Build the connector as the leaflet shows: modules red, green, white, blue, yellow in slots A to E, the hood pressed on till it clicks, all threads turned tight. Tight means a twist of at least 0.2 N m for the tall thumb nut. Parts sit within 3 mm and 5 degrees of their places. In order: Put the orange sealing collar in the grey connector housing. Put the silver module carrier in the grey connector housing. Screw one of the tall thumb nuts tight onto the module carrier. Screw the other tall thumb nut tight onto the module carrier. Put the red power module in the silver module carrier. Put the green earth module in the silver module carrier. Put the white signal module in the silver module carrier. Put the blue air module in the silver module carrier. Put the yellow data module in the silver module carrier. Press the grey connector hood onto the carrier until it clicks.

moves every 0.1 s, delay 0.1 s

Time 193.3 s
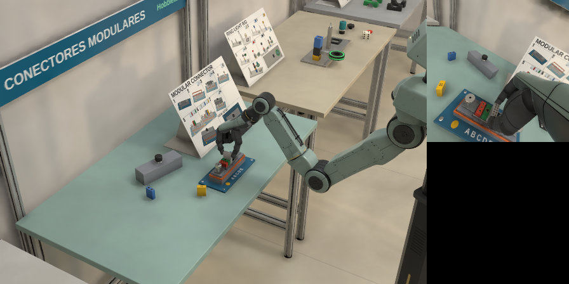C533 R512813702492599485415501552018t520528649i521576650m509555576r487552568e597815662

R500505500
R500505500
R500505500
R501505500
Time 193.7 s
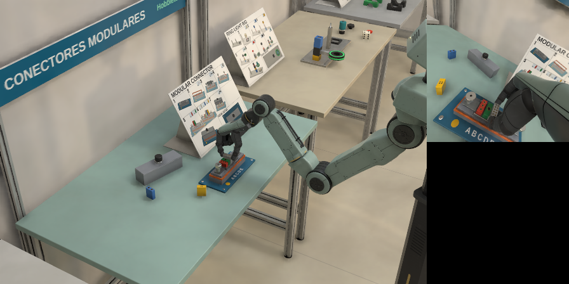C533 R512816702492599485415501552018t519528649i521576650m509555576r487552568e598816662

R501506500
R500506499
hold
R500501499
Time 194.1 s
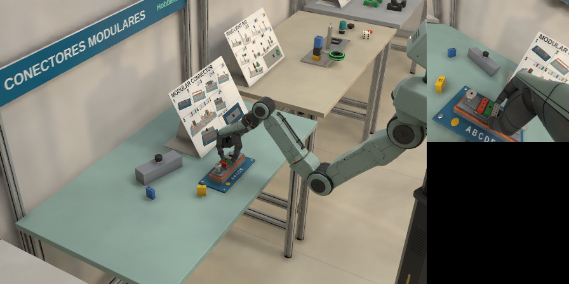C533 R512818702492599485415501552018t519528649i521576650m509555576r487552568e599817661

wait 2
R500501499t501506499i501494499
R500502499t500501500i500499500
Rt500499500i500501500
R500501500
